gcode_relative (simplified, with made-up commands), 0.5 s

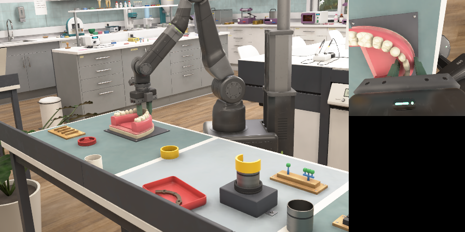R 422 42 49, 0 0 -100, -72 -69 0, 37. Base. Camera 228 1702 515, 4 -96 -27, -100 -3 -5

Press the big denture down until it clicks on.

G91 G1 X0.1 Y0.0 Z-0.3 A0.0 B0.0 C0.0 S86.8
